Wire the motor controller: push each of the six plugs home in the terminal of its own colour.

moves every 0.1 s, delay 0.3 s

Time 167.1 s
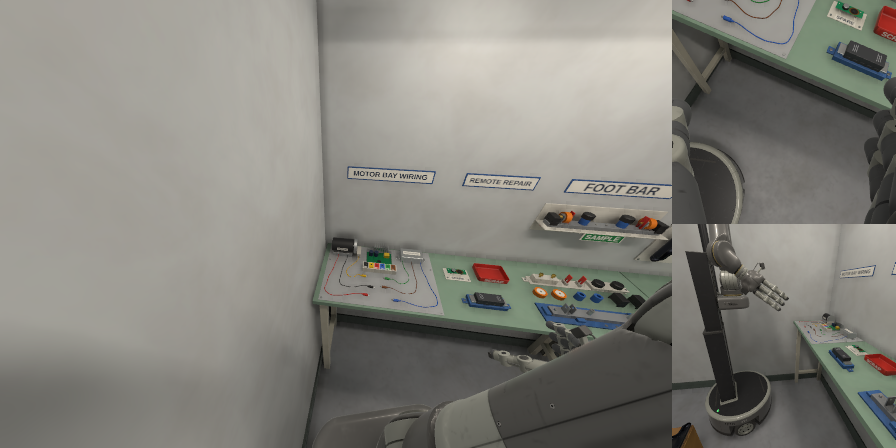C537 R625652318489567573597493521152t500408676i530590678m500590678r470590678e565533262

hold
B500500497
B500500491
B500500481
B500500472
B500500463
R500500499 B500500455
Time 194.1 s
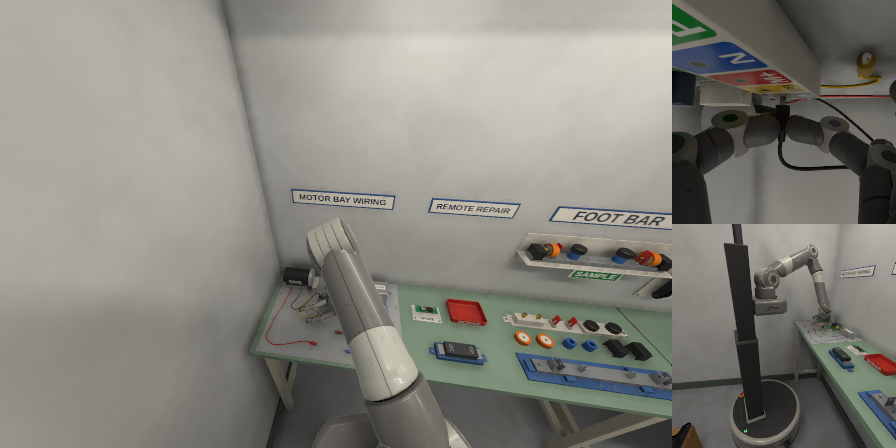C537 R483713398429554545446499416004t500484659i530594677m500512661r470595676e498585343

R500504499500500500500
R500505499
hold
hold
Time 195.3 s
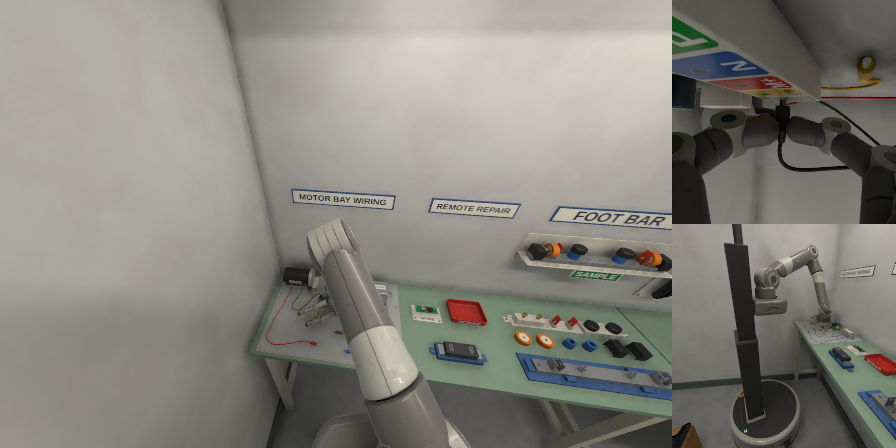C537 R483713398429555545446499416007t500483657i530612667m500513659r470613666e498586343

Rm500499500
R499498501
Rm500499500r500501500
hold
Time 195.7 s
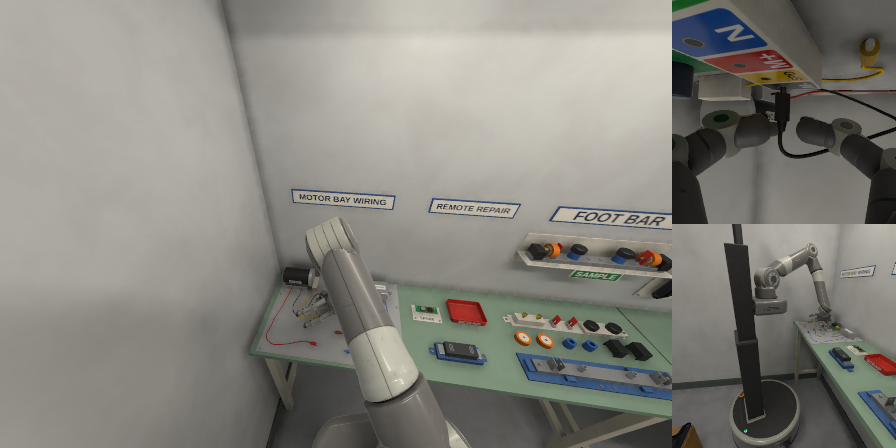C537 R481711399429554545446499416018t500478658i530624657m500520660r470624657e498584342

hold
Rt500504500m500496500
Rt500505500
Rm500495500
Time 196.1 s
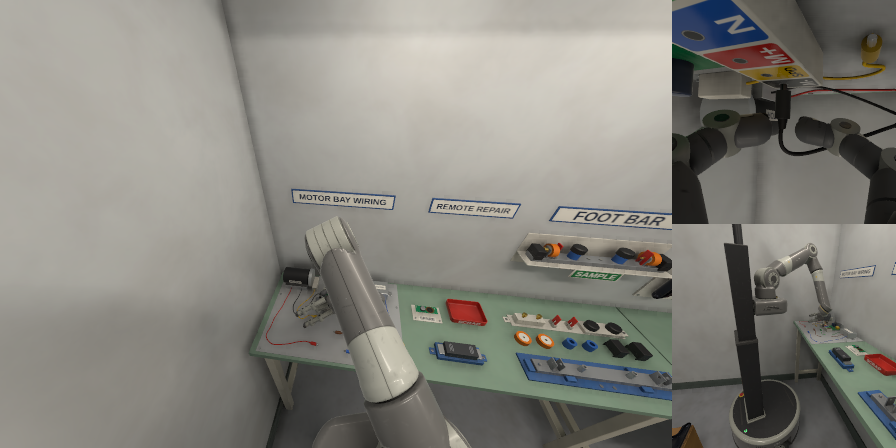C537 R481711399429555545446499416017t500479658i530625657m500519660r470626656e498583342

Rt500504500m500495500
Rt500504500m500496500
Rm500495500
Rt500504500m500495501
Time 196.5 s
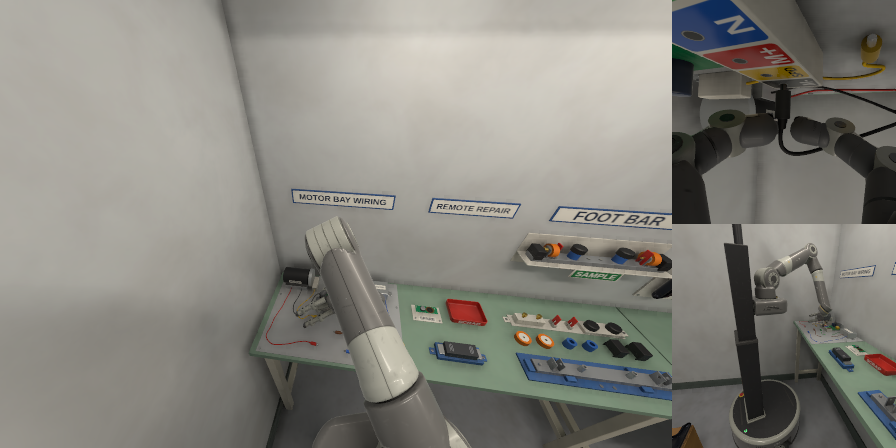C537 R481711399429554545446499416008t500483658i530625657m500515660r470625657e498583342

Rt500503498i500499501m500494497r500499501
R501501500t500512492i500494505m500481487r500496503
Rt500521485i500493506m500469476r500493506
Rt500523484i500492506m500467473r500492507
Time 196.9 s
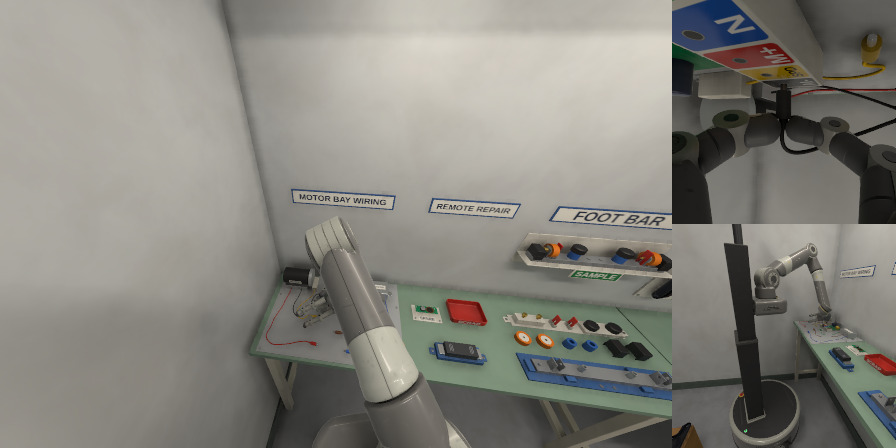C537 R481711399429554545446499416003t500485659i530625657m500511661r470625657e498583342

Ri500492506r500492506
Ri500492506m500467474r500492506
Ri500492505r500492506
Ri500492505r500492505
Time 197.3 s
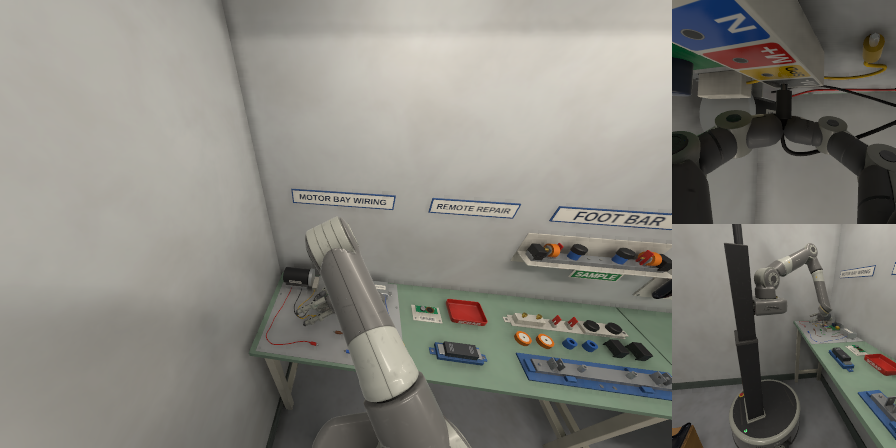C537 R481711399429554545446499416000t500487658i530617663m500510660r470618663e498584342

Ri500492505r500493505
R502501499i500492505r500497502
R502503499i500492505r500497502
R502505499i500493504r500501499
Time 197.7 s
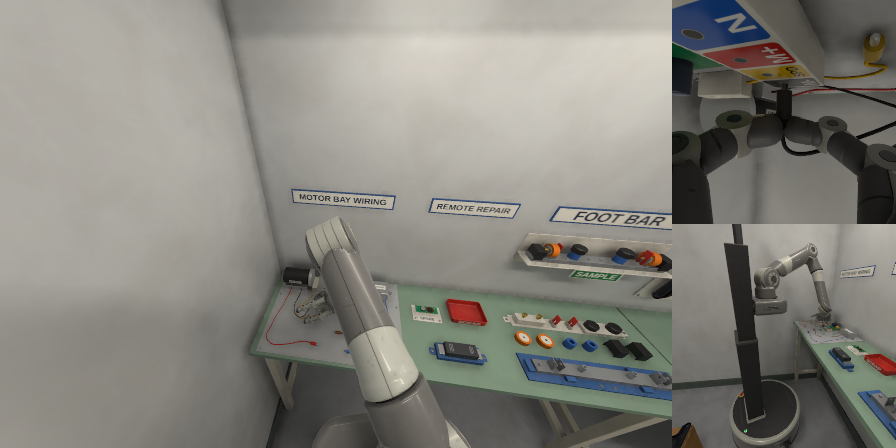C537 R481711399429554545446499416000t500487658i530607670m500510660r470608670e498584342

R502506499
R502508498
R502509498
R502511498
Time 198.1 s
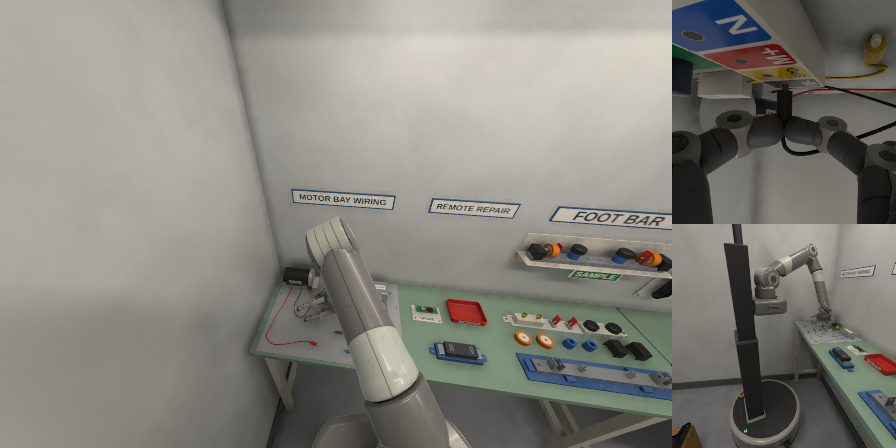C537 R481711400429554545446500416000t500488658i530599675m500510660r470603674e498584342

R502512498
R502510499e497509503
hold
R502510498
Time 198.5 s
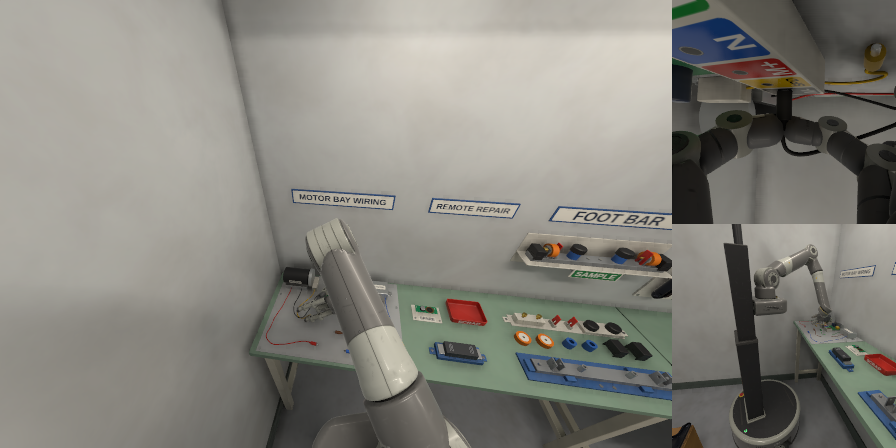C537 R481712400429554545446500416000t500488657i530597676m500510660r470603674e498585343

hold
hold
R501505499t500516492i500502499m500472483r500504498
R500501500t500494509i500513493m500500507r500513491
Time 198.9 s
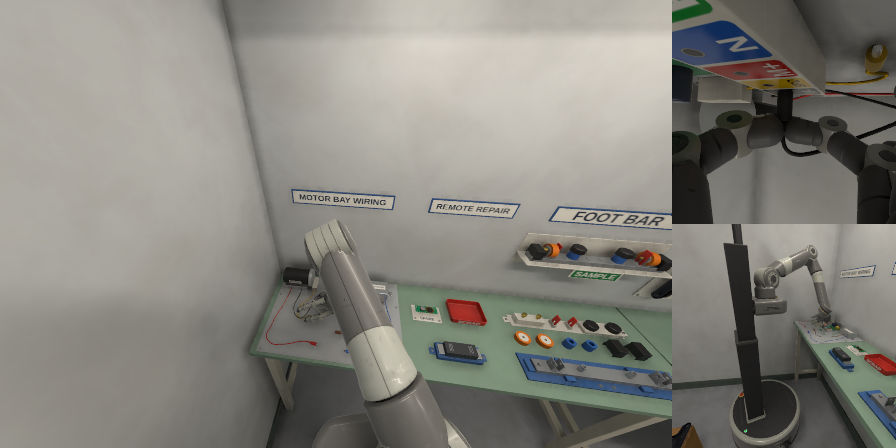C537 R481713400429554546446500416000t500488657i530597676m500510659r470603674e497586343

R500500500t500461518i500517490m500544519r500519486
R499499501t500446518i500523484m500559517r500514489
R500494500t500444510m500558509
R505486496t500465502i500509493m500530500r500506494
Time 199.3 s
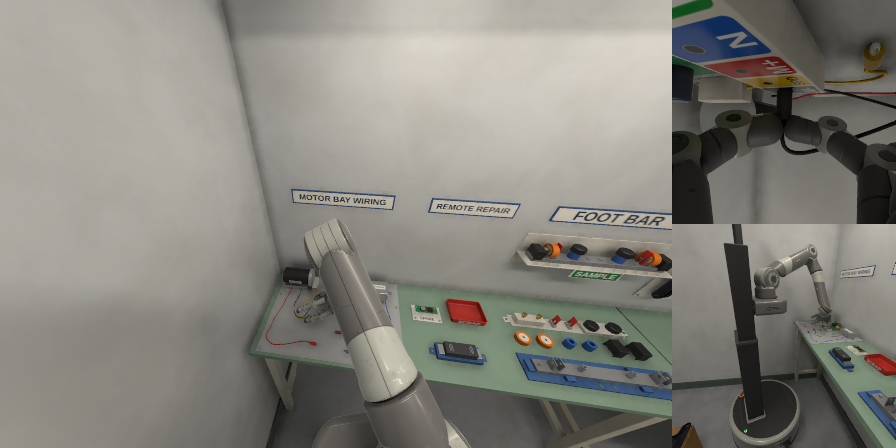C537 R481712400429554545446499416002t500485661i530605672m500511664r470610669e497585342

R506481491498499496500t500484499i500505496m500510499
R504480490496497492500t500495499
R499482488494495486500
R498484487491493480500r500501500
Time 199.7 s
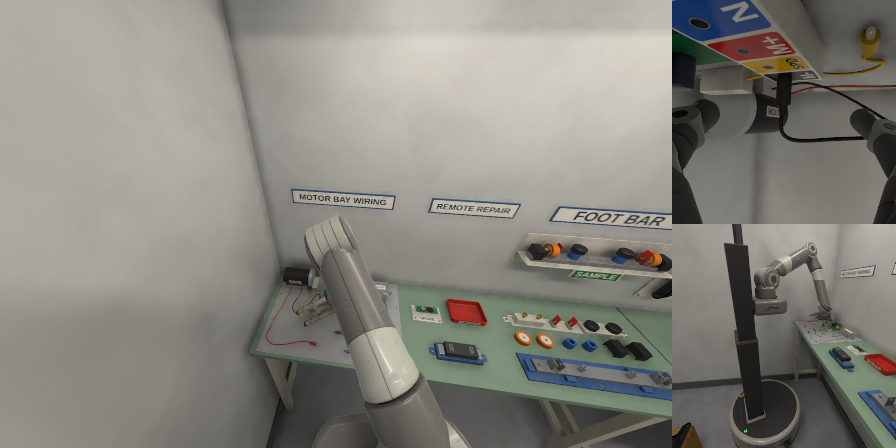C537 R482708398430555545446499416119t500428677i530622659m500570678r470622659e497582341

R496486486490492477500i500502498e466477456
R495489487489493476500e466484457
R494491487489493476500e468492460
R493492488490492476500i500503497
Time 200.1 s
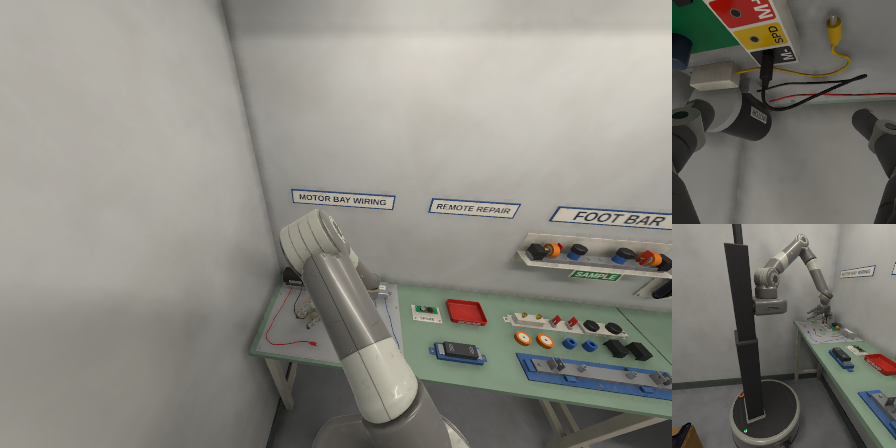C537 R483701392442574532453502412120t500428676i530623659m500571678r470626656e489570328

R493494488490492476500
R493495489489493475500
R492497488489493475500
R492498487489492475500
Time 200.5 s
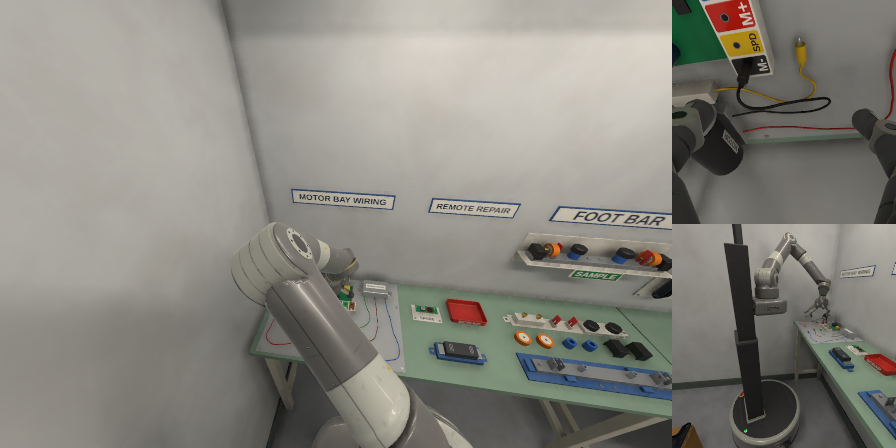C537 R481697386468594514465502406120t500427676i530623659m500571678r470625657e476566311

R492500486490492475500
R492502485490492475500
R492505484489492476500
R492509485490493477500
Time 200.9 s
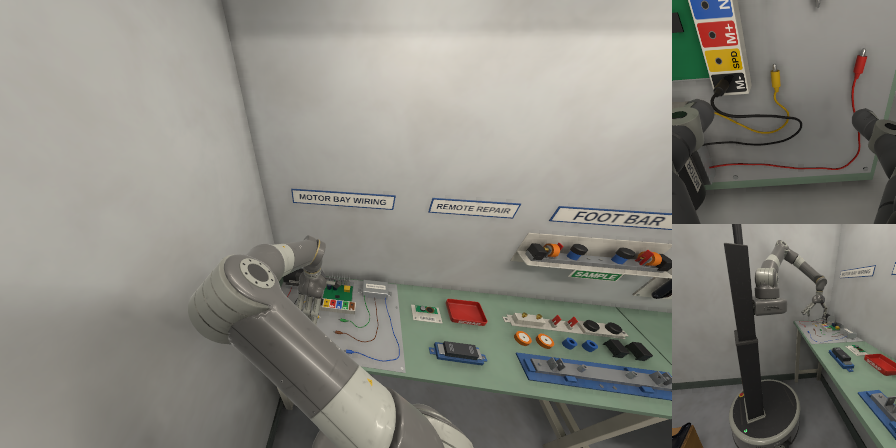C537 R479696380503600496476497403120t500427676i530622659m500571678r470625657e463573301

R493512488492494480500
R495514490493495485500
R497517493496498492500
R499518496
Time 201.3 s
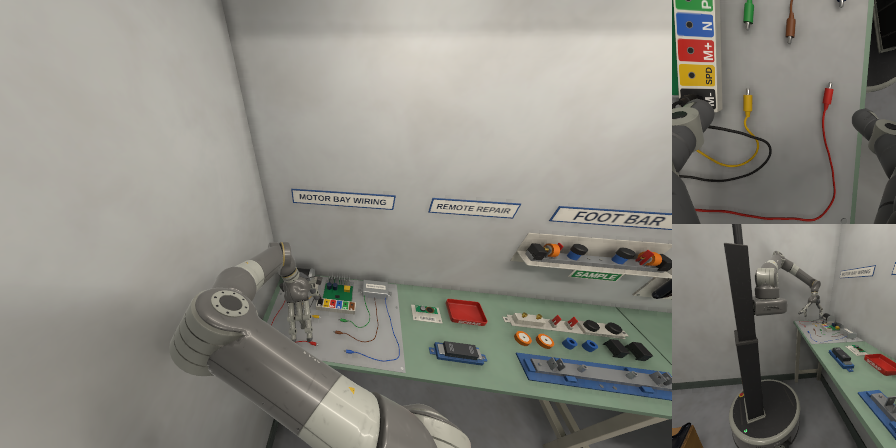C537 R476698373538591484485490402120t500427676i530622659m500571678r470625657e452588297

R500512498
hold
hold
hold
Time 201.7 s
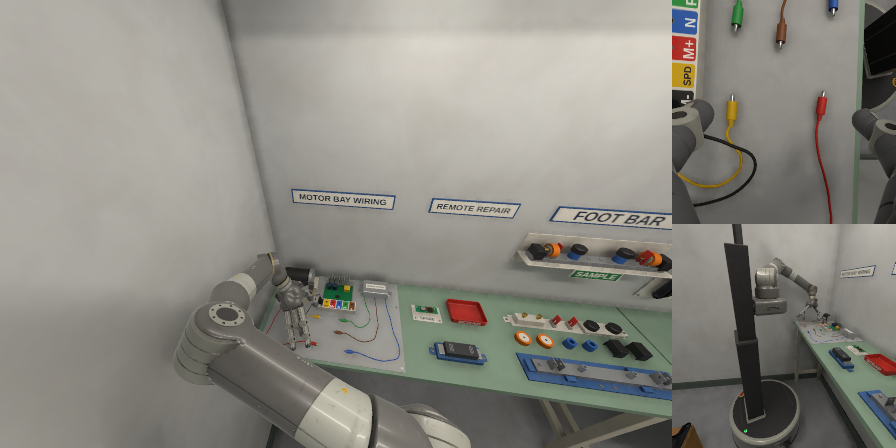C537 R475705371548586481486486402120t500427676i530622659m500571678r470625657e448598297

hold
R500511500
R499522500499499500500
R499525500
R500520501
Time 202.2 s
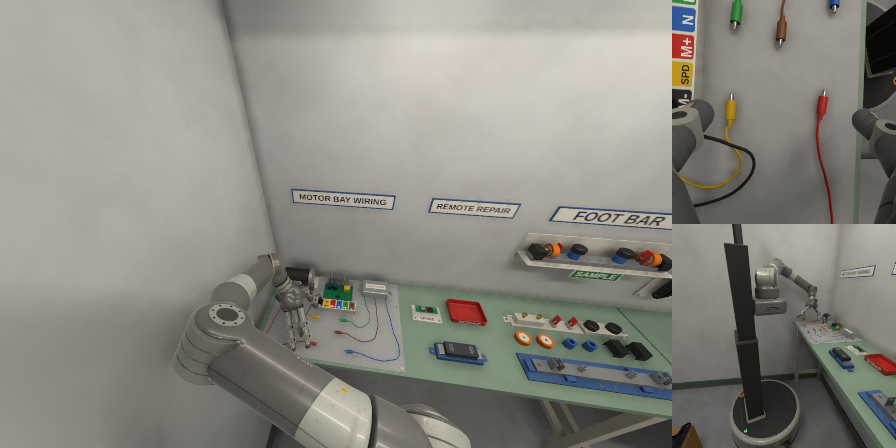C537 R475706371548586481486486402120t500427676i530622659m500571678r470625657e448599297

R501513499
R499505497
R499501492
R499500488
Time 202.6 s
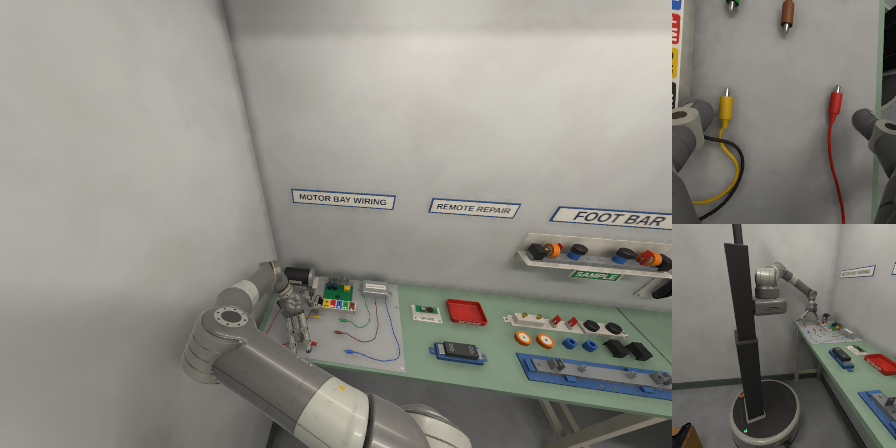C537 R475716371548585481487485402120t500427676i530622659m500571678r470625657e447605300

R499500487
R498500487
R498500486
R498500486t500501500
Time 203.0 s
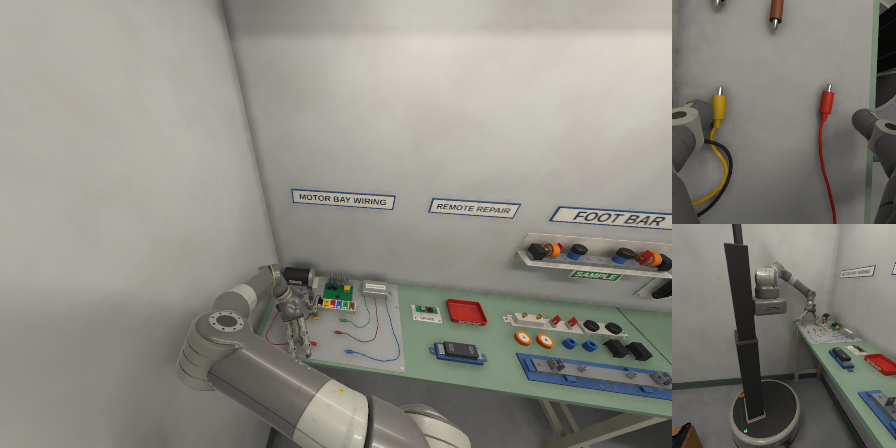C537 R474716367548586481487486402120t500427676i530622659m500571678r470625657e446605297

R498500486
R499500487
R499500487
R498500488e497499488
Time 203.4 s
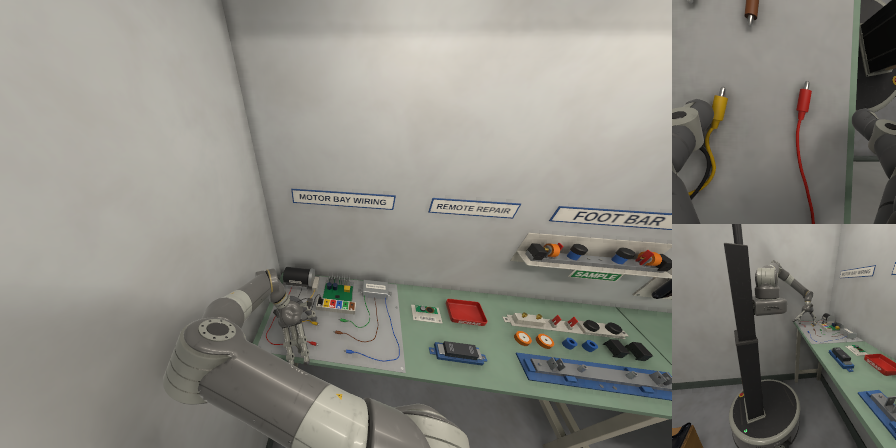C537 R473716361548586481487486402120t500427676i530622659m500571678r470625657e445603293

R499498493
R500495498t500500499
R501490501
R501487501t500499500
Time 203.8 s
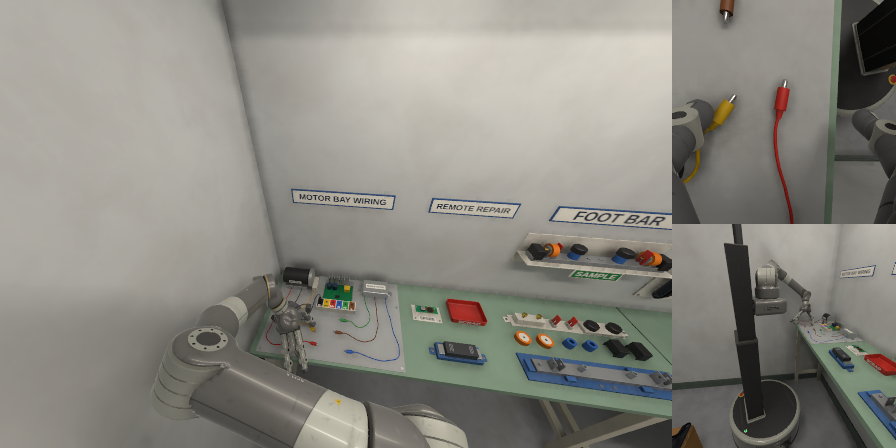C537 R472716356548586481487486402120t500427676i530622659m500571678r470625657e444601288

R500490500
hold
hold
Rt500501500
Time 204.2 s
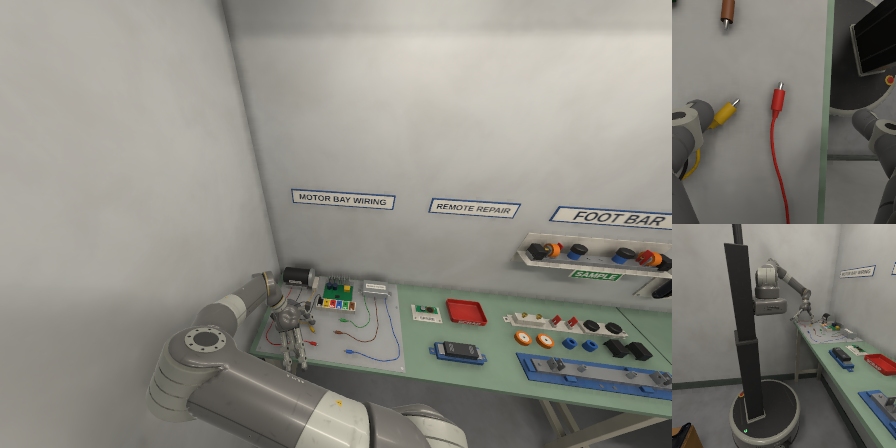C537 R472712356548586481487486402120t500427675i530622659m500571678r470625657e444599287

R501500501500501500500t500505500i500502498m500496500
R501497504501505500500t500513500m500488500
R502494508501509499500m500488500
R503494511501513498500m500488500
R503497513501516498500t500505500m500488500
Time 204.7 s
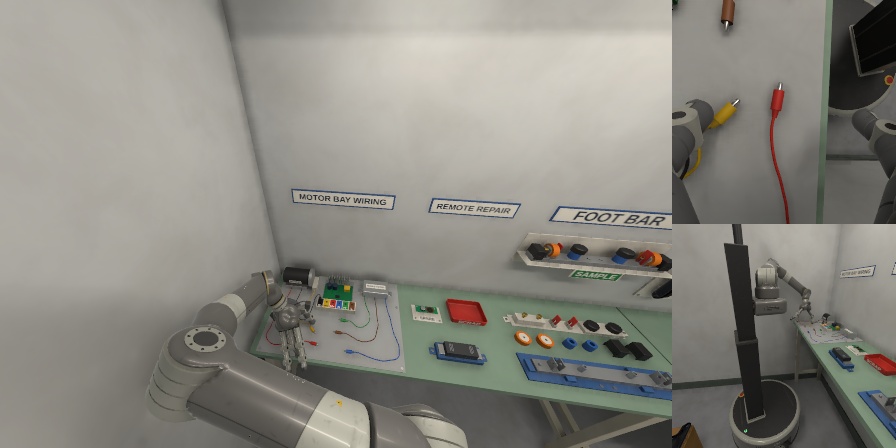C537 R473712356548586481486486402119t500428676i530622659m500570678r470625657e444599287

R503500514501517499500t500504500m500488500
R503502514501518499500t500506500m500488495
R503503513501519498500t500508500m500488489
R503505512501519498500t500509500m500487483
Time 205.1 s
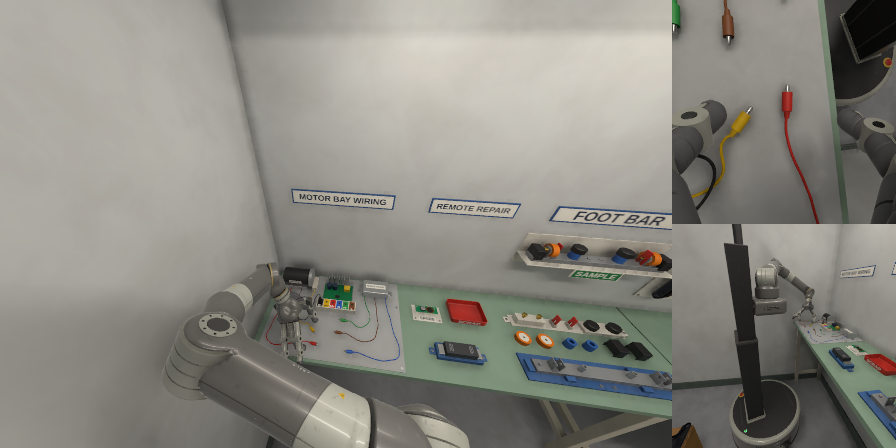C537 R473710360546585474468488406094t500438676i530621660m500555678r470625657e447599294

R503507511501518499500t500509499m500489487
R503509509502516499500t500511492m500489493
R502511506501513499500t500512488m500490498
R501511504501511499500t500513483m500488499
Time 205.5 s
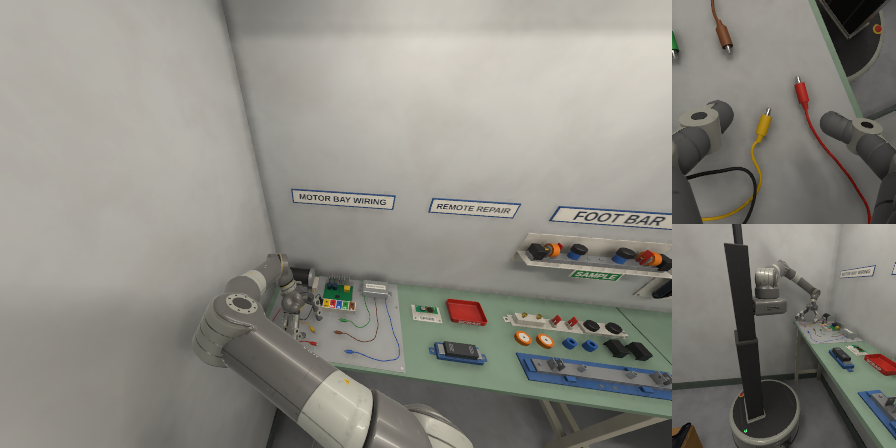C537 R474711366539584463443491419070t500445676i530621660m500538668r470625657e451602306

R501506503t500512487m500494499
R501502501500502500500t500509493m500495500
R500500499t500506498m500498500
Rt500505500
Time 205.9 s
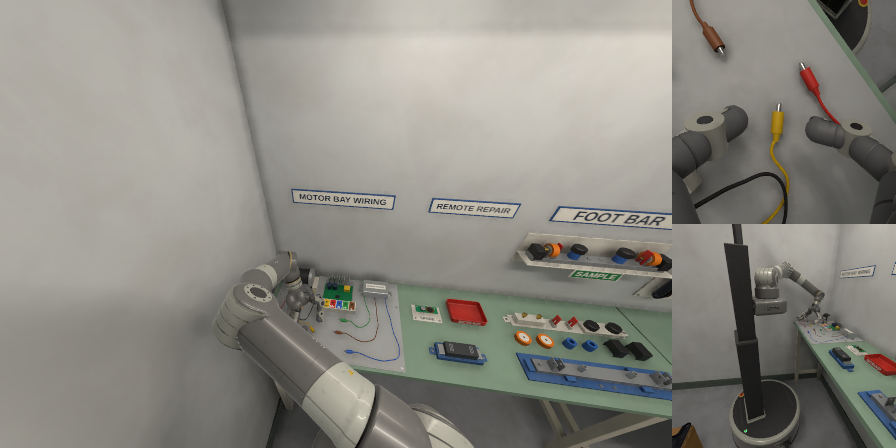C537 R475715369532584457426494433042t500460665i530621660m500525660r470625657e455606314

Rt500504501
Rt500507501
Rt500505499m500494497r500499501
R501504500t500503500m500499500r500500499
